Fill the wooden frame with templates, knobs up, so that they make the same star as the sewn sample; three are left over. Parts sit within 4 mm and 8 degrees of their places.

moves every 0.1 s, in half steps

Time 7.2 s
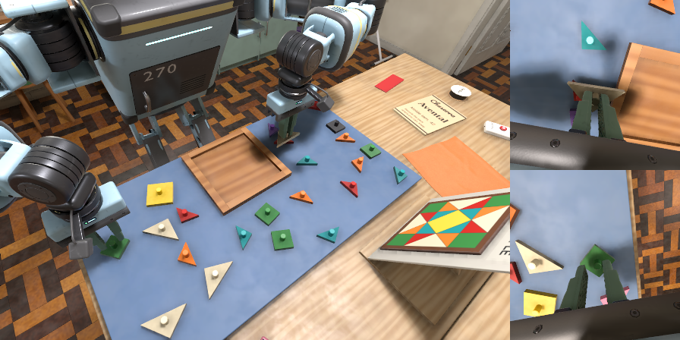C551 R437626309500600500421500439023e361573320 L525622381501600501419501441010e573568444

L443502418498504500500e457494410
L445502418e455498418
L443506418e449502420
L445506420498502502500e443502422
L453506432
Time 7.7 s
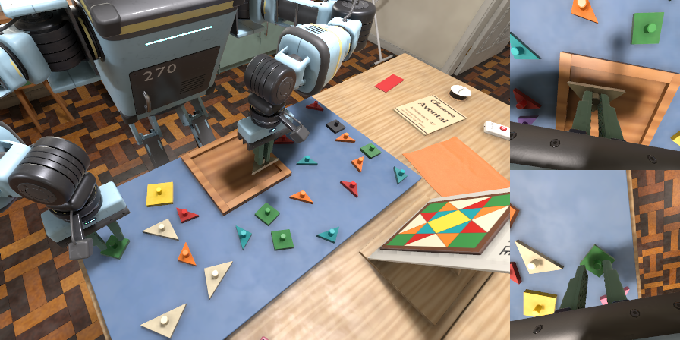C551 R437626309500600500421500439023e361573320 L510623359500600501418501443010e560567421

L464506445500502500500
L477504465
L487504480498502500500
L496502490
hold
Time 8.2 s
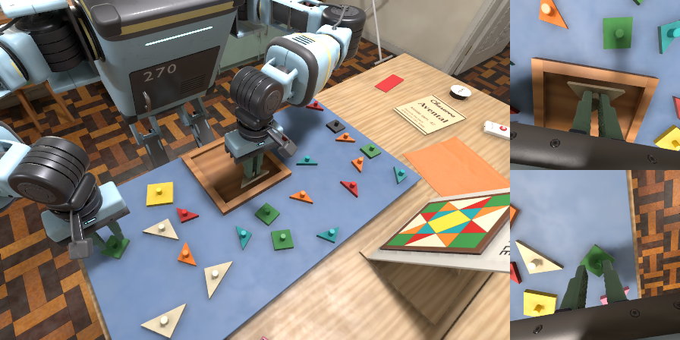C551 R437626309500600500421500439023e361573320 L506624352500600500417500444010e552568413

hold
hold
R498504502 L500518502502500500500
R496506502 L500534504
R494510502500502502500 L500534502
R494512502 L500524500
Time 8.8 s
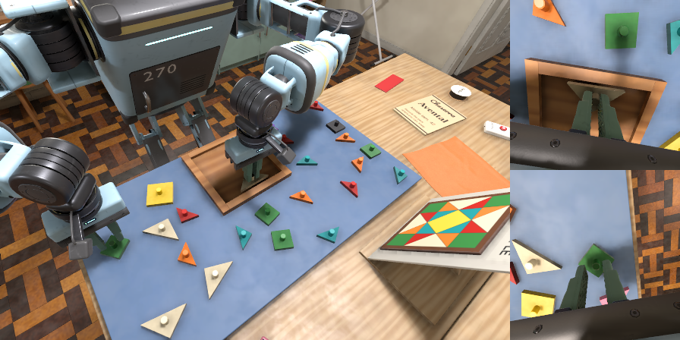C551 R437627309500600500421500439023e361574321 L506629352500600501417501444010e552571413

R496518502 L502516500
R498520500 L502510498
R500514500 L502506498
R500508500
hold
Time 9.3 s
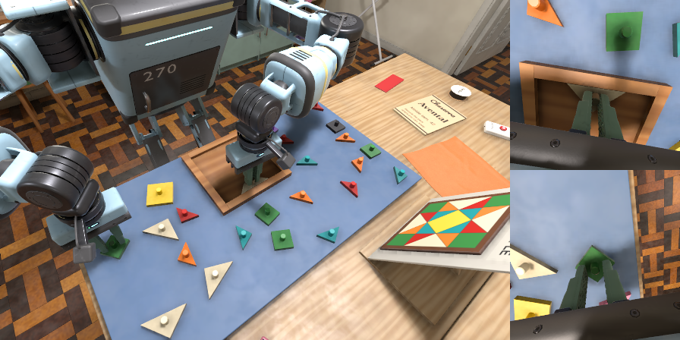C551 R436631309500600500420499440023e360575321 L506632352500600501417501444010e552572413

hold
R500500500500500500478 L500502500500500500511
hold
hold
hold
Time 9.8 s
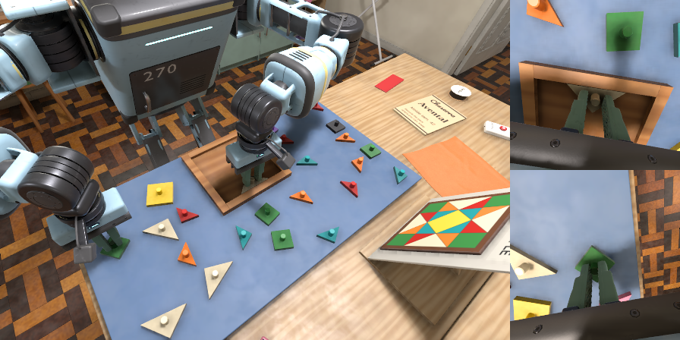C551 R436631309500600500420499440010e360575321 L506632352501600501417501444021e553572413

R500496500 L500494500
R502476500e498486500 L500474500
R506456504500502500500e504478498 L504456502
R521452513500508500500 L520466509
R539462527502514500500 L543488518
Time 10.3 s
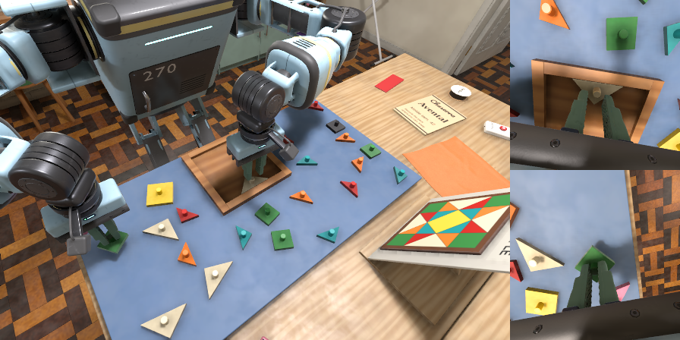C551 R438624311500600500419500442011e362572320 L508626353501600501417501444021e554569414

R564474542500516500500 L573496527500498500500
R582488553500518500500 L593496535
R588496557500520500500e591490477 L602498540500498500500
R588498559500520500500 L602498540
R588496559500520500500 L602500540500498500500
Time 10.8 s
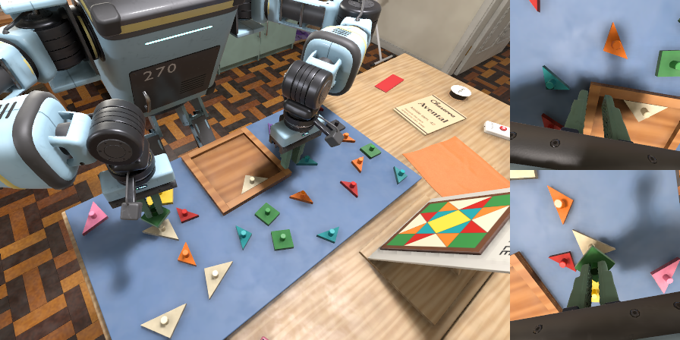C551 R459620324500600500410500456011e383570314 L531625362500600501418501443021e566569430

R588500559500520500500 L602500540
R588500559500520498500 L602500540500498498500
R586500559500520498500e598492506 L600500540e526494563
R586500559500520498500e599490512 L600500540500498500500
R586502557500520500500e597494518 L602500538500496500500
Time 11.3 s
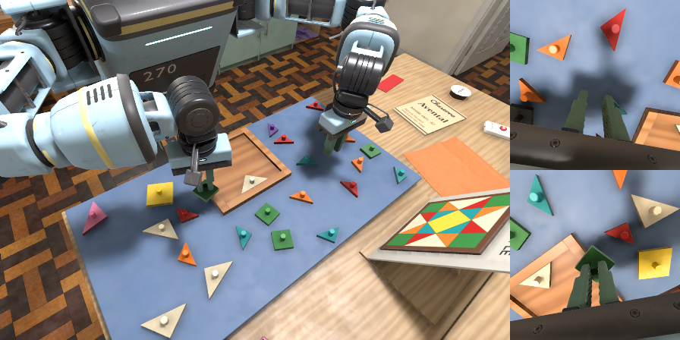C551 R482620340500600500403500474011e410568315 L558625373500600501419501442021e575569448

R588502557500520500500 L602502538
R590504559498520498500 L600504540
R588506559498520498500 L589504537500498500500
R584506557500520498500 L575502529
R574506549500520498500 L555502520
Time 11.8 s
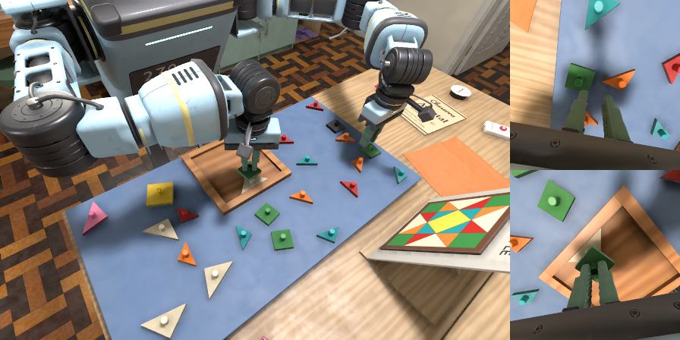C551 R506621356499600500400499493011e436569324 L583626384500600501420501440021e577570460

R562506540500518498500 L537502515500498498500
R543504526500514498500 L516500507
R527504517500512500500
R512502508 L500500498
hold
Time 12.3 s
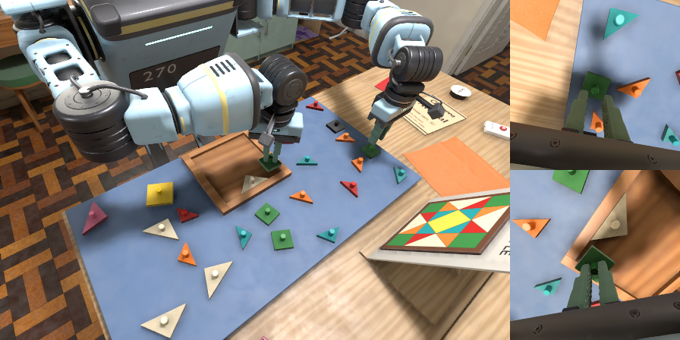C551 R516622363499600500400499506011e447569331 L588626385501600501421501439021e578571461

hold
hold
R500514500500496498500 L500506500
R500528502500494498500 L500514500
R498532502 L500522500
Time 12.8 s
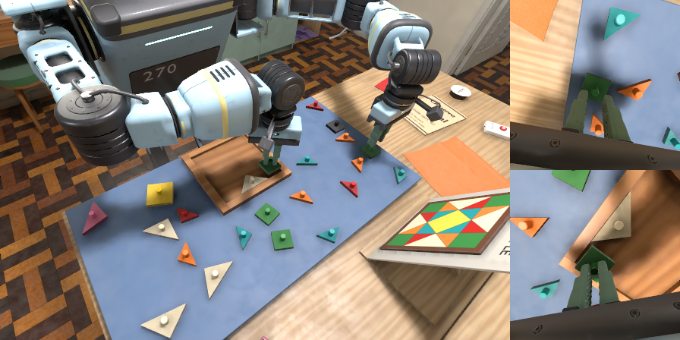C551 R516626363500600500400500503011e446571331 L588628385501600501421501439021e578571461

R500524500500498500500 L500526500
R502516498 L500526500
R506510498 L500522500500500502500
L500514500
R502504500 L500508500
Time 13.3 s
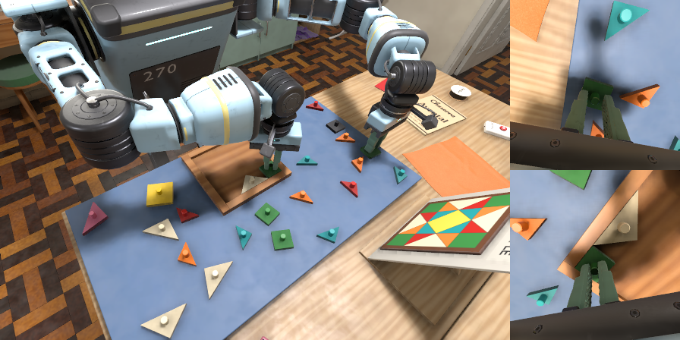C551 R517629363500600500400500503011e447573331 L588633385500600501421501439021e578574461

L500504500
hold
hold
R500500500500500500511 L500500500500500500478
hold
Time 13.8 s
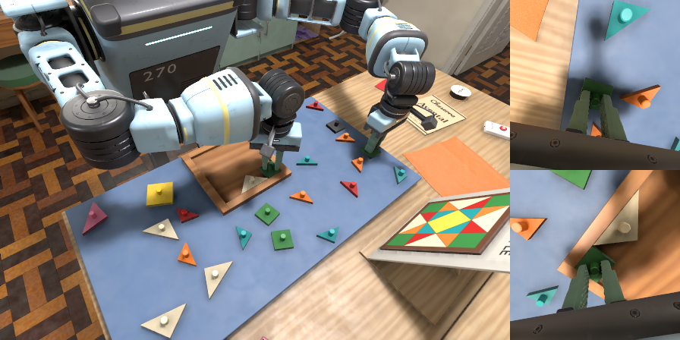C551 R517630363500600500400500503022e447573331 L588634385500600501420501439011e578574461

hold
hold
R500488500 L500486500
R500464500 L498464500
R500458492 L484450501e500474504
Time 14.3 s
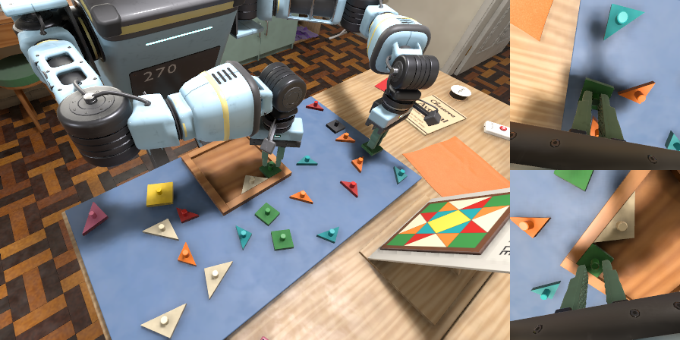C551 R517625363501600500400501503022e447572331 L587629385500600501421501439010e578573461

R497476474 L462454503500498500500
R494492452 L436468504
R495496430500502500500 L408482503502498500500
R495498420 L392492502500496500500
R493500418500502500500 L388496504500496500500
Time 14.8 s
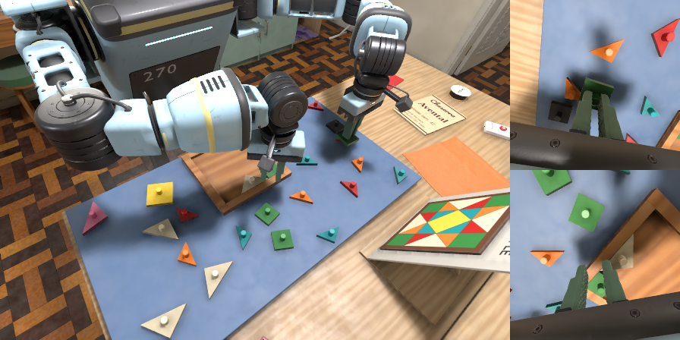C551 R516623347501600500400501503022e442570328 L566623386501600501422501437010e578569462

R493502422 L388498504
R495504432 L390498504500498502500e495490474
R496504446 L388500504500496502500
R497504464500502500500 L388500504
R499504480 L388502504502496502500
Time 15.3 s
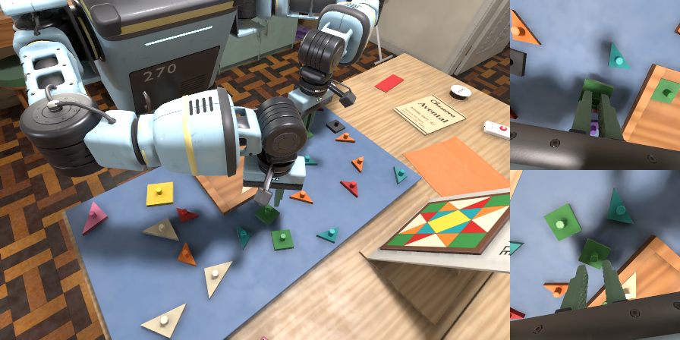C551 R515624332500600501400500505022e438571325 L535622387501600501424501435010e576568454

R500502492 L388502504
R500500498 L390504504500498500500
L388506504500496500500e469494425
Re500492500 L398506504e467492429
L412506503500498502500e466494437
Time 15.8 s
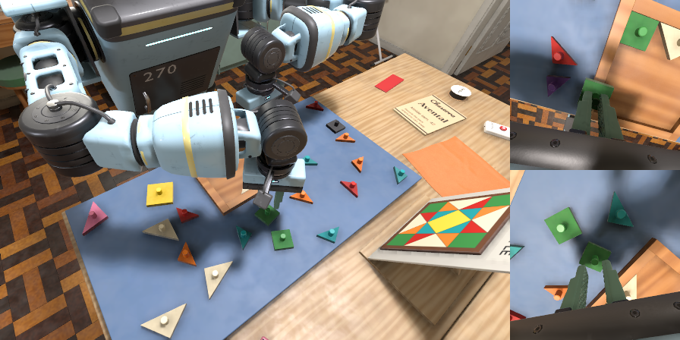C551 R515624332500600501400500505022e438571325 L506623388501600501426501433010e569566435

L434504502498498502500
L456506502500496500500
L476504501500498500500
L490502500
hold
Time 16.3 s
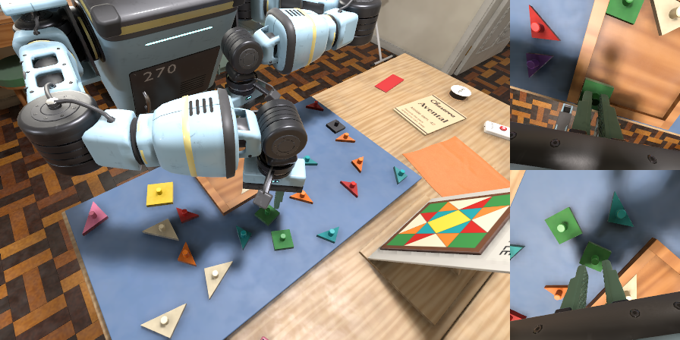C551 R515624332500600501400500505022e438570325 L498624388501600501427501432010e564566427

hold
R500506500 L500516500
R500514500 L500530498
R500522500 L500532498
R500522500 L500524500
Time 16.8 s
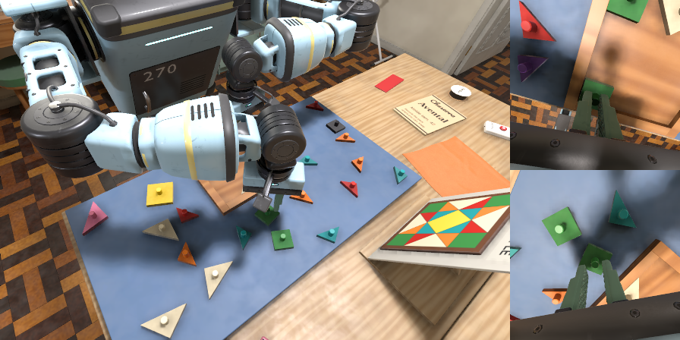C551 R515627332500600501400500505022e438571325 L498630388501600501427501432010e564569426

R500524502 L500516502
R500522502 L500510504
R500516500 L500506504
R500508498 L500504502
hold
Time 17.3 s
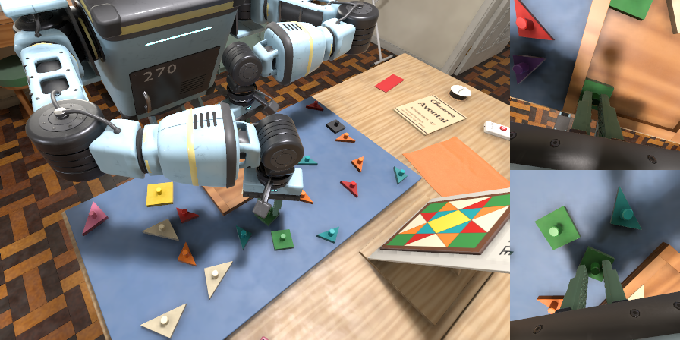C551 R515631332500600501400500505022e438574325 L498632388501600500427501432010e564571427

hold
R500500500500500500478 L500500500500500500512
hold
hold
L500500500
R500498502 L500496500
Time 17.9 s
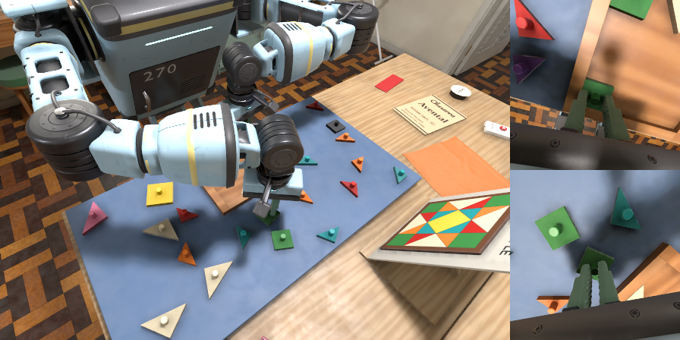C551 R515631332500600501400500505011e438574325 L498632388501600500427501432022e564571427

R498482502 L500476500
R496466502 L504458502500502500500
R488460504500502500500 L522466503500508500500
R480464511500506500500 L546484504500514500500
R471470517500508500500 L576494507500518500500
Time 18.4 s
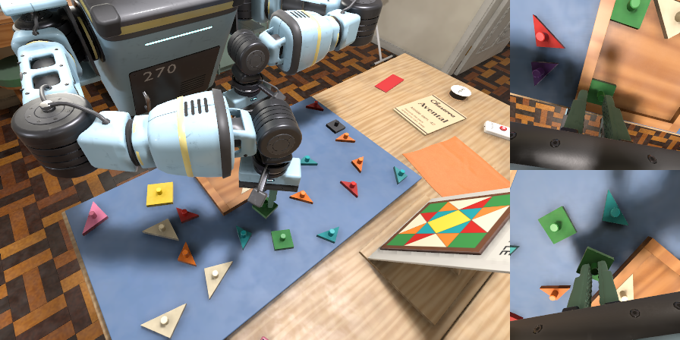C551 R512624333501600500400501507011e436570324 L503625389501600500423501436022e567568431

R461476521500510502500 L596498510500520500500e543500584
R447486526500512502500 L594500510500520500500e533500577
R439494532500514500500 L580502509500520500500e524504565
R437502532502514500500 L558506506502518500500e516504545
R443508528502514502500 L538506503500514498500
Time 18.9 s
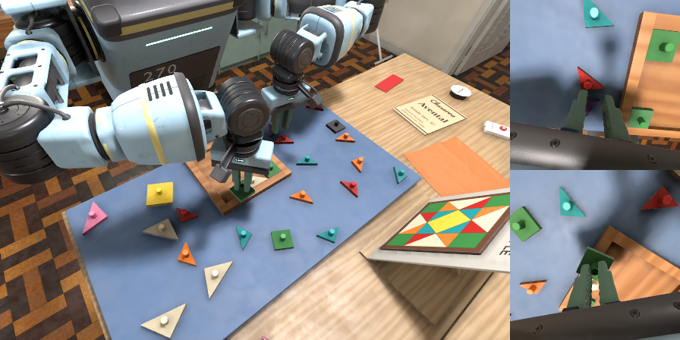C551 R498620340501600500402501518011e424568319 L525626392500600501413500451022e575568450

R457512522502514502500 L520504501500508498500
R473510515500510500500
R486506507500506500500
R496502502
hold
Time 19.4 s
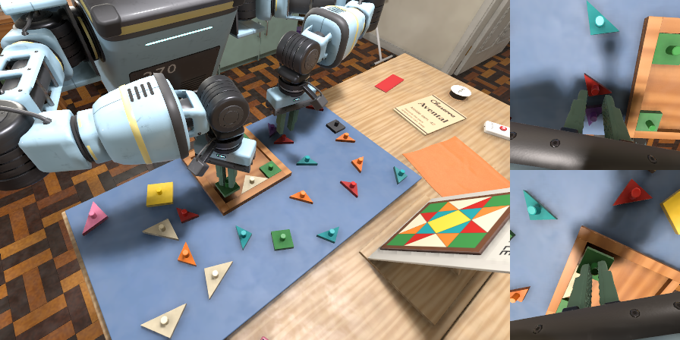C551 R492622344500600500403500526011e419569317 L527626392501600501411501454022e575569451

hold
hold
R502516502500498500500 L498506500
R502530504 L500512500
R500532504 L500520500
R500522502 L500522500
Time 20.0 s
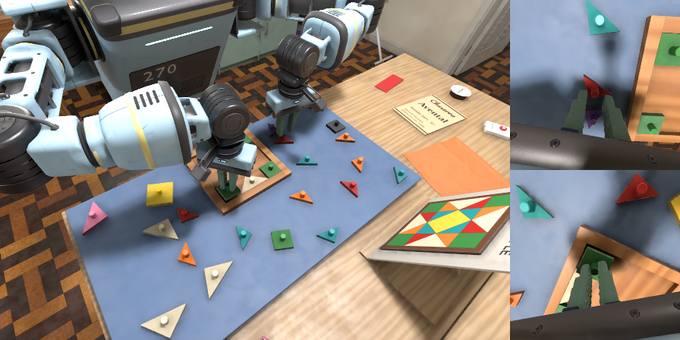C551 R492627344500600500403500525011e420571317 L527628392501600501411501454022e575570451

R500516498 L500524500
R500512494 L500522500
L500516500
R500504498 L500508500
hold
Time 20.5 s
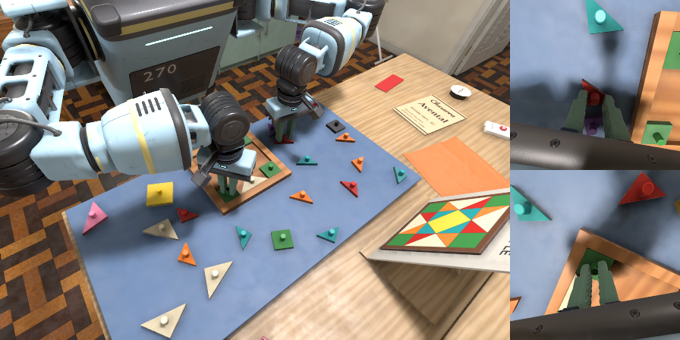C551 R492630343500600500403500525011e420573317 L527633392501600501411501454022e575573451

hold
hold
R500500500500500500511 L500500500500500500478
hold
hold
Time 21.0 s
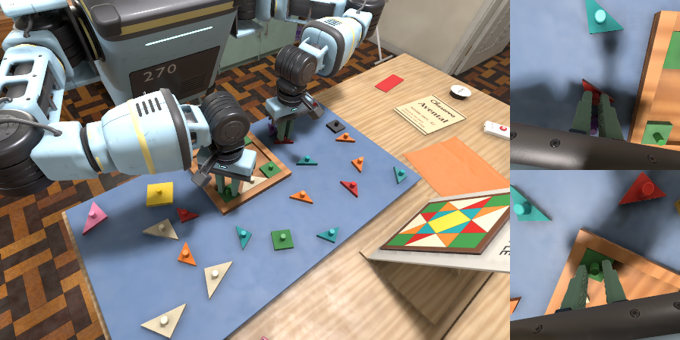C551 R492630343500600500403500525022e420573317 L527633392501600501411501454010e575573451

hold
R500488500 L500490500
R500466500 L500470500
R500460488 L500454500
R499476470 L500450502
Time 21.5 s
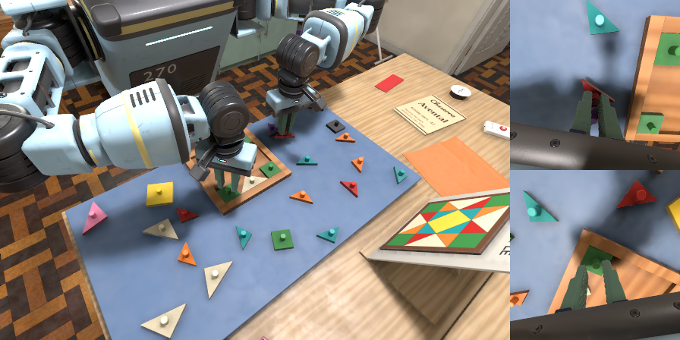C551 R492624342500600500403500525022e419570317 L527626392501600500411501454010e575570451

R496492446500498502500 L496462496500492500500
R495496420 L489482484500480500500
R494498406 L481496473500470500500
R494500402 L473498463500464500500e484492455
R494500402500498498500 L468498457500464500500e480490449
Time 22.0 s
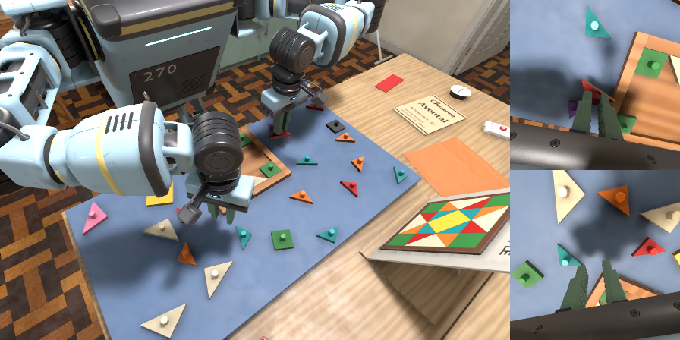C551 R491623319500600501403500524022e414570316 L523622386501600501425501434010e573567445

R494500402 L468500455500462500500e478490449
R493502408498498500500 L468500453500462502500
R495506422 L468500453498462502500
R498504438 L466500455498462500500
R498504456 L466502455500462500500
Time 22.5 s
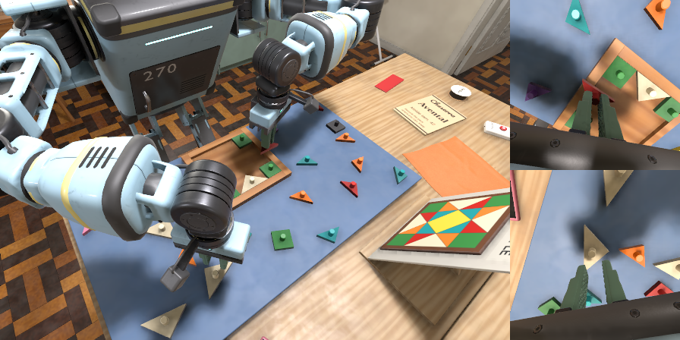C551 R489624298500600501403500523022e414571316 L514622373500600501452501412010e567566431

R497502476500498500500 L468502455500462500500
R500502490 L468502455500462500500
L468502455500462500500
L466504455500462500500
L466504455498462500500
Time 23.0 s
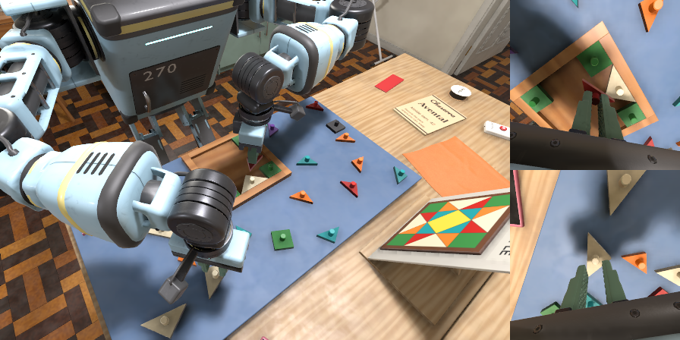C551 R489624296500600501402500522022e415571316 L505623361501600501487501401010e558566418

L468504455498462500500
L472504459500462500500
L475504465500462500500
L481504473498466500500
L487502482498474500500
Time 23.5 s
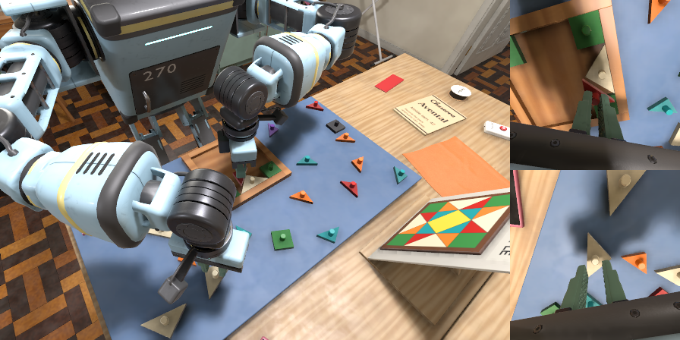C551 R489624296500600501402500522022e415571316 L499624351500600501521500402010e549566410

L494502490500484500500
L498500496500492500500
hold
hold
R500506500 L500516502
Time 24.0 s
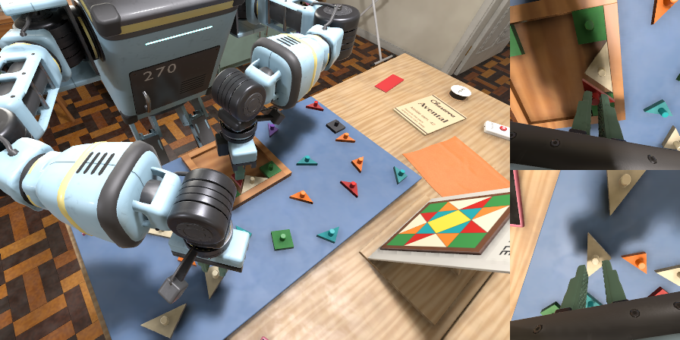C551 R489624296500600501402500522022e415571316 L498625350500600500526500403010e548566409

R498514500 L498532504
R498520500 L500532502
R500522500498500498500 L500524500
R500522500 L500516496
R500522500500500500500 L502510494
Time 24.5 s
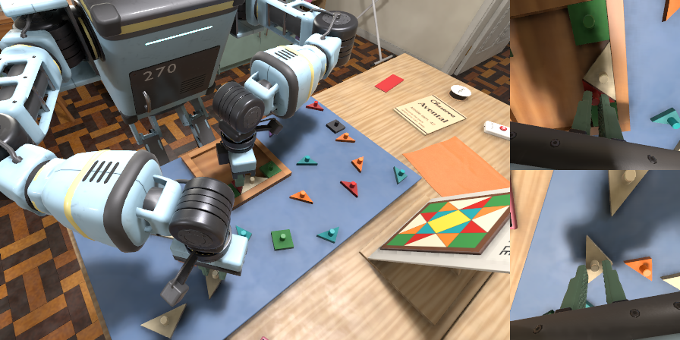C551 R489630296501600500402501522022e414573316 L498631350500600500526500403010e548570409

R500516500 L502506496
L500504498
R500502500
hold
R500500500500500500478 L500502500500498500511
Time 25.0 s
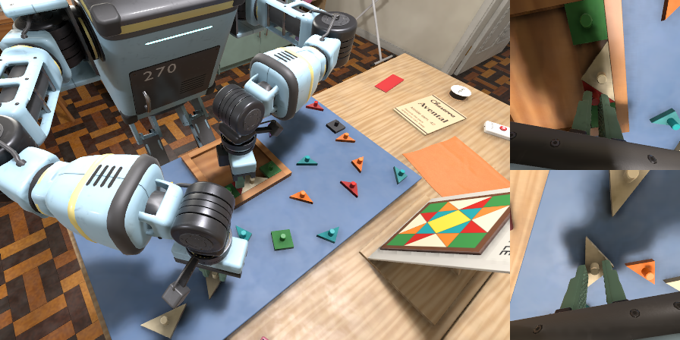C551 R489631296500600500402500522022e414575316 L498632350501600501526500403010e547570408

hold
L500500500500500500500
hold
R500498500 L500496500
R500484500 L500476500
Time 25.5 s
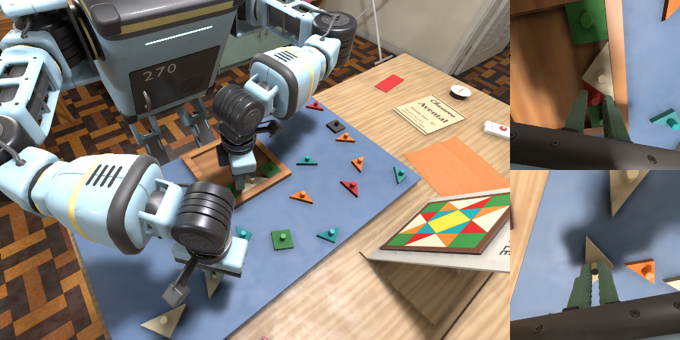C551 R489631296500600500402500522011e414574316 L498631350501600501526501404021e547570408

R502470504 L504458502e502468504
R502464510500496500500 L520464507500504500500e512474512
R503468518500492500500 L540486512500506500500
R507472524500486500500e502482500 L569498519500508500500
R509476532500482500500e502480502 L589498523500510500500
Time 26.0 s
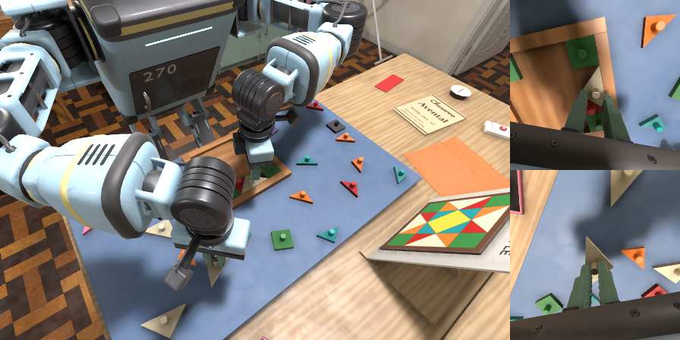C551 R490622300501600500401501514011e414570316 L509625353501600501522500402021e553566414

R512484548502480500500 L597498526500510500500
R516492561502476500500 L597498526500510500500
R516500565500476502500 L595502528500510500500
R516496565500476502500 L597500526500510500500
R514496566502476500500 L597500526500510500500
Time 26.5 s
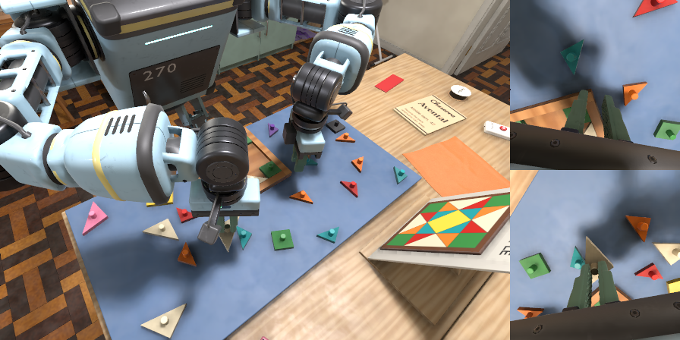C551 R494620317500600500400500492011e417569316 L536625361500600500512500401021e566567429

R517498569502474500500 L597500526502508500500
R519500579500470500500 L597500526502508500500
R524498593500466500500 L597500526500510500500
R526500599500464500500 L597502528500510500500
R524500599500464500500 L595504526500510498500e515496537
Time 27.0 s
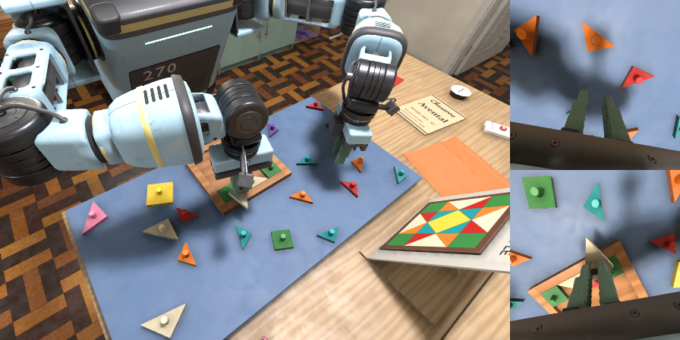C551 R500620341500600500407500463011e425569319 L562626369500600501503501400021e573569443

R524502597502464500500e549494520 L585504523500510498500
R524504597502464500500 L571502519500508500500
R524504599500464500500 L553502514500508500500
R524506597500464500500 L534502509
R521506585500464500500 L518500505500504498500
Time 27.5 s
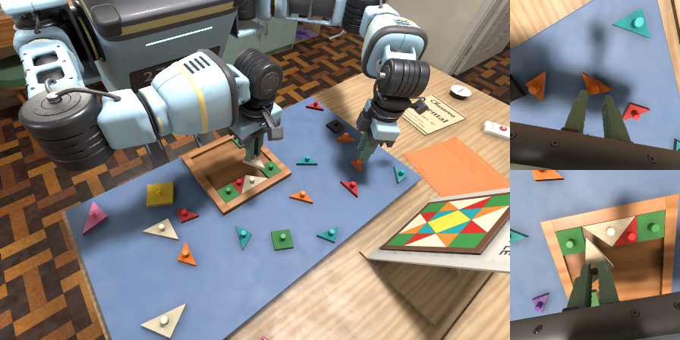C551 R506621367500600500425500434011e439568326 L577626373500600502496502400021e575569449

R517506569502464500500
R512504548502470500500 L500500500500500500500
R507504530500480500500
R505502514500490500500
hold
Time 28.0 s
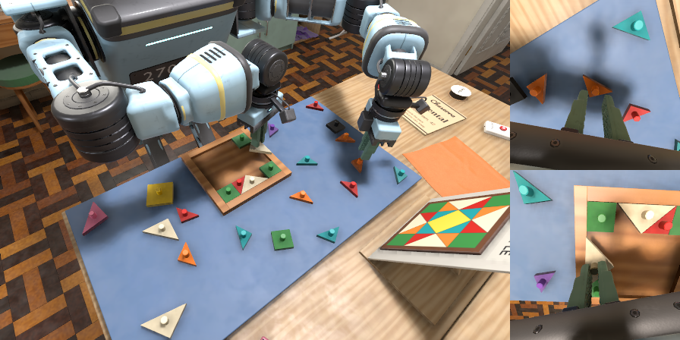C551 R509622376500600500440500420011e446569331 L577626373500600502496502400021e575569449

hold
hold
R498518498500498498500 L500506500
R498532498 L500514500
R498532498 L498520500
R500524500 L500522500
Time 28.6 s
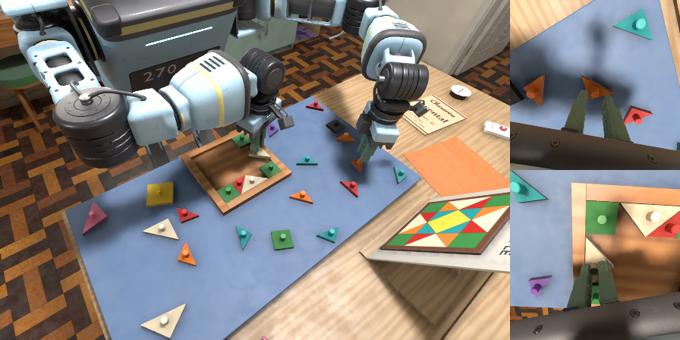C551 R508627376501600500440501420011e446572330 L577629373500600501496501400021e575570449

R502518502 L500524500
R502510502 L500522500
R502504502 L500516500
R500502500 L500508500
R500502500
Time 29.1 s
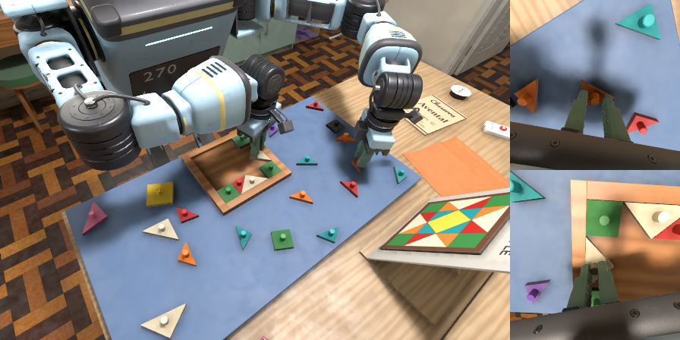C551 R509630376501600500440501420011e446573331 L577633373500600501496502400021e575572449

R500502500500500500511 L500500500500500500478
hold
hold
hold
R500496500 L500496500
